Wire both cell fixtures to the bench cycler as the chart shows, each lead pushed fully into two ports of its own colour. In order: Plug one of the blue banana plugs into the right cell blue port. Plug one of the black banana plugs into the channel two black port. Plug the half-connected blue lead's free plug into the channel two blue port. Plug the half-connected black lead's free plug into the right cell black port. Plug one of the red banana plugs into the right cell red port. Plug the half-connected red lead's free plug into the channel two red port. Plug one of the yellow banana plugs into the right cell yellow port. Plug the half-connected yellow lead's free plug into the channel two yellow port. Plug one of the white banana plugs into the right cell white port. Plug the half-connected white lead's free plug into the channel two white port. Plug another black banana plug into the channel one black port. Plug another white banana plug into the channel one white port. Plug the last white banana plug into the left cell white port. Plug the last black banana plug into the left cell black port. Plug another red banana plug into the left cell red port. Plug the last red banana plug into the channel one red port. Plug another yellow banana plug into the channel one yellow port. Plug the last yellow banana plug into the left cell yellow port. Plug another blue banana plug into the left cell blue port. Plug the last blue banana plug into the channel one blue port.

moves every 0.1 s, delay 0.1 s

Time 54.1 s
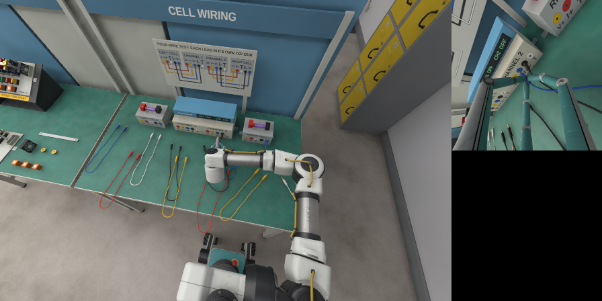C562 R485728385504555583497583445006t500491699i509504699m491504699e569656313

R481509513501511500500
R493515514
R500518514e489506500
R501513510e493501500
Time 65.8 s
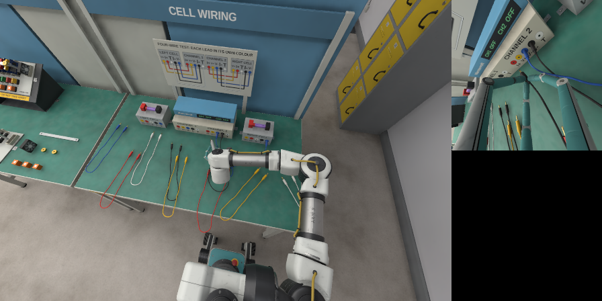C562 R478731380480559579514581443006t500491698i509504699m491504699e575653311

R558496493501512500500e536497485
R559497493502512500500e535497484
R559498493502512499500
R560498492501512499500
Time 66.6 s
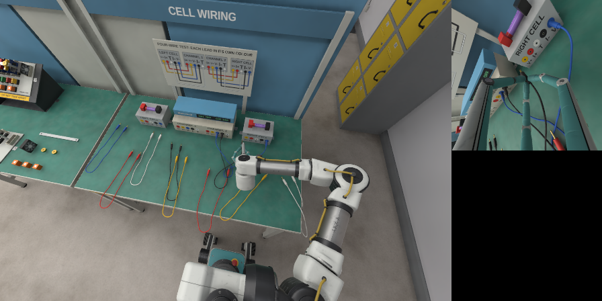C562 R521728376503556583498583444006t500491698i509504699m491504699e599651300

R554500495501511499500
R541505500501509499500
R526511506
R513516512
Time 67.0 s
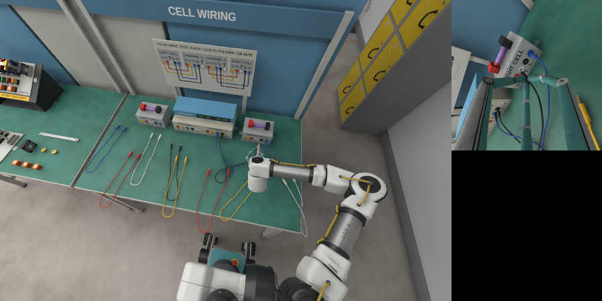C562 R541728375514555583491584446006t500491698i509504699m491504699e609651292

R506517514
R502513510
hold
hold
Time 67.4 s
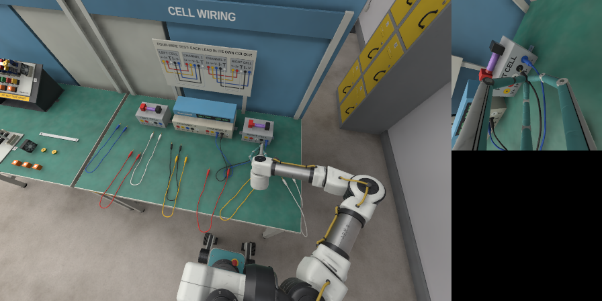C562 R545734379516554582490584446006t500491698i509504699m491504699e609655292

hold
hold
hold
R498499499
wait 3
R501498500498498501500
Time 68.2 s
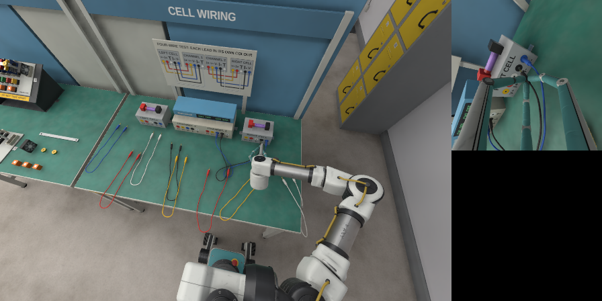C562 R544735379515554583490584447006t500491698i509504699m491504699e609655292

R502497502497496501500e507493493
R503497504
R502498504
R501499506500499500500
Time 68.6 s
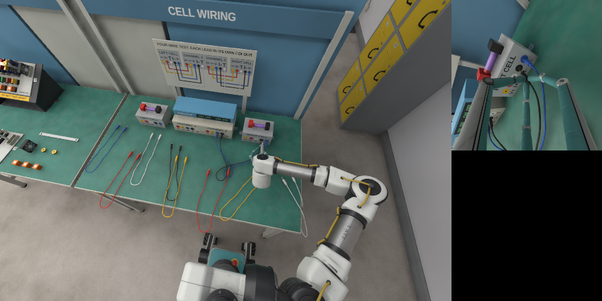C562 R545734380513556582491583444006t500491698i509504699m491504699e610653291

R501498507
R500498505
hold
hold
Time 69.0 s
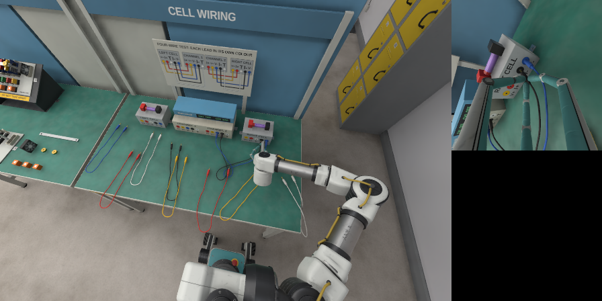C562 R546734382512557582492582444006t500491698i509504699m491504699e611653291

hold
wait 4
R500498503501501500500
R500497506502502500500t500505499i492496497m509496497
R501497508502503499500t500512496i483491493m517491493
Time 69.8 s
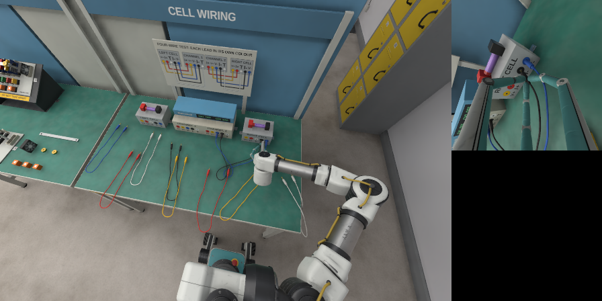C562 R546734383512556582492583444007t500491698i509504699m491504699e610653291

R501497509502503499500t500517493i476486488m525486488
R502497510t500509497i483490493m518490492
R502498510t500502499i489493495m512494495e498498502
R503497511501501500500t500501500i487491494m514492494
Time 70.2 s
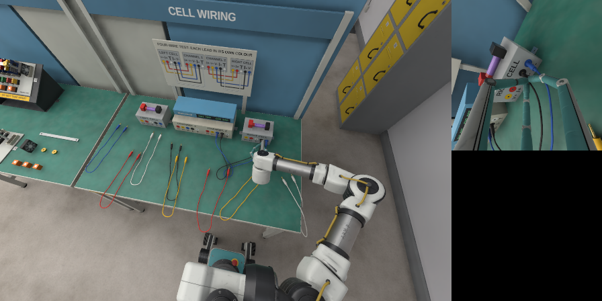C562 R546734385515555582490583446000t500499695i507505698m492504699e609654293

R503498512t500500501i488491495m513492495
Rt500495502i492494497m508494497
Rt500496502i493495498m507495498
hold
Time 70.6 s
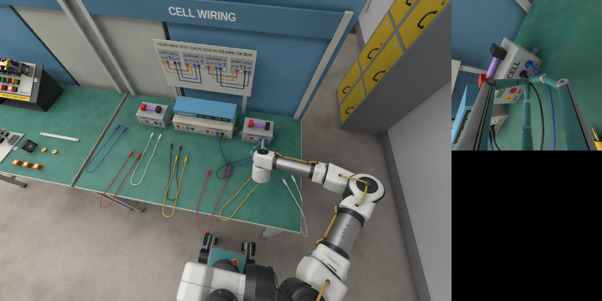C562 R547734387515555582490583446001t500499696i507506699m492506699e608653294

R501497505m508495497
Rt500501500i492494497
Rm508494497
R500498502
R499499499
R498500497
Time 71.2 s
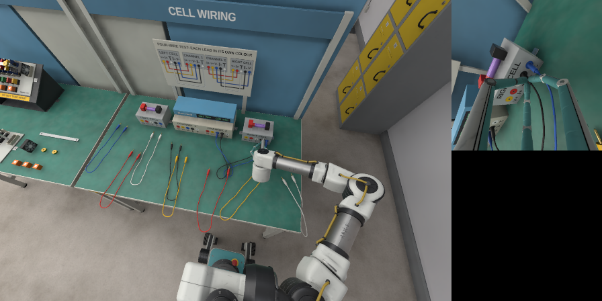C562 R547734387515555582490583446003t500496697i508506699m492506699e608653293

R498500495
hold
hold
hold
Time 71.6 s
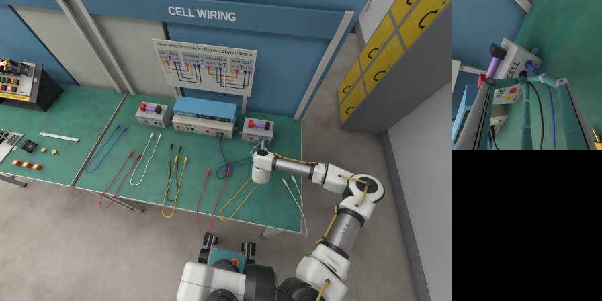C562 R546734386515555582490584446001t500495698i507503698m493503698e609654293

Rt500503499i492497497m508497497
Rt500504499i491496497m510496497
Rt500497502i502502501m498503501
R499499498t500495502i503503501m497503501
R498499497t500493501i505504501m495504501
R498497496t500493500i505504500m495504500
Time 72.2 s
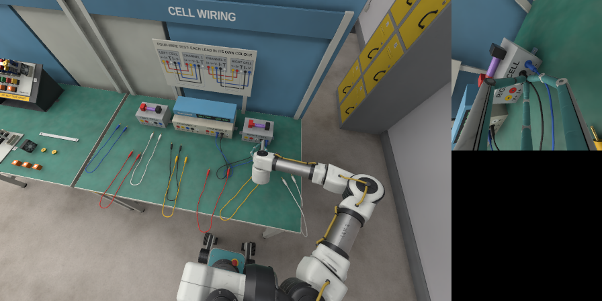C562 R546734385515554582490584446006t500491699i509504699m491504699e609654293

R498493495t500495500i504503500m496503500
R496484490i503502500
R493476483e504485496
R484476474497501501500
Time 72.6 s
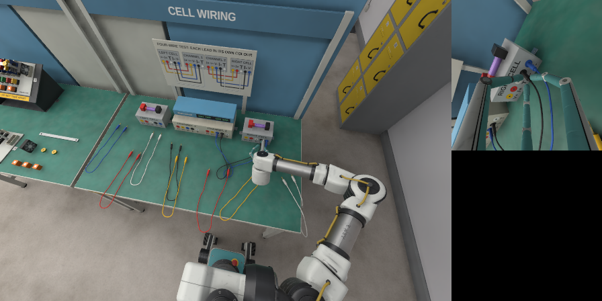C562 R546731383515555582490584446018t500485699i513508699m487508699e609653292

R475482468493502502500
R467490465490503502500
R462495463489503502500e480494516
R460497462488503503500e477495517
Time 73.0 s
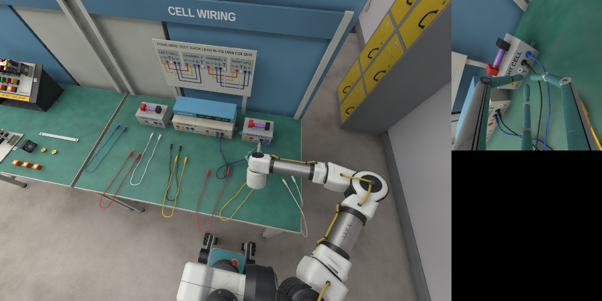C562 R538726372516561578487579440019t500485699i514508699m486508699e607649293

R460498461488503503500e476496517
R460497461488503503500e475498517
R460498461488504503500e473500518
R460498461488504503500
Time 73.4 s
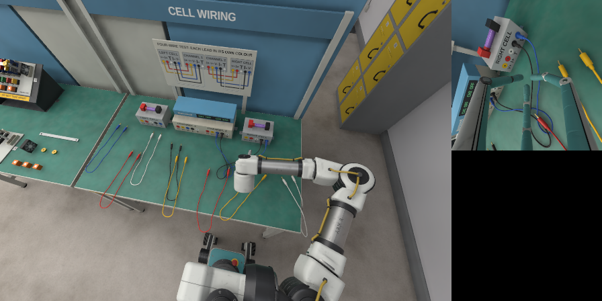C562 R525727358516572568482570431019t500485699i514508699m486508699e599647300

R461498462488504503500
R461498461488503503500
R461498461488503503500
R461499461488503503500e470505514
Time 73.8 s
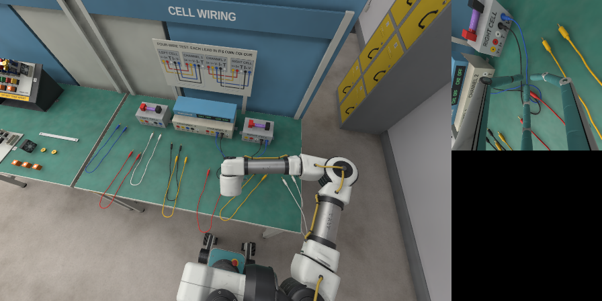C562 R512727344516581557477559423019t500485699i514508699m486508699e588648306

R461499462488503503500
R463500464489503503500
R466503468490503503500
R476512477493502502500
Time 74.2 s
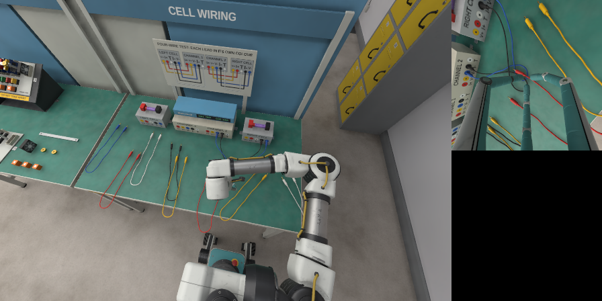C562 R500727330515588545472547416019t500485699i514508699m486508699e577650310

R487520487
R495518494
R498510498
hold
